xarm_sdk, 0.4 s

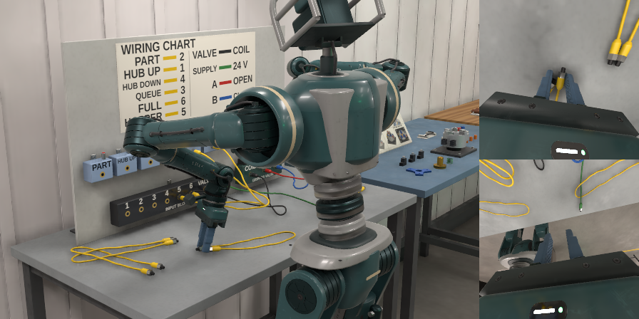R 299 -306 277, -26 0 -96, 1 -100 0, 28. L 362 103 16, 9 24 -97, 92 -38 -1, 26. Base. Camera -870 1281 723, 66 -71 -26, -73 -68 -1
right.set_servo_cartesian([298.9, -306.3, 276.6, -179.8, 15.3, 0.6])
right.set_gripper_position(213)
left.set_servo_cartesian([361.6, 103.3, 15.9, -179.6, -14.7, 67.4])
left.set_gripper_position(198)
base.move(0.0, 0.0, 0.0)

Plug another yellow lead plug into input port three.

right.set_servo_cartesian([298.7, -306.3, 276.7, -179.8, 15.3, 0.6])
left.set_servo_cartesian([361.8, 92.9, 13.1, -179.6, -14.8, 68.6])
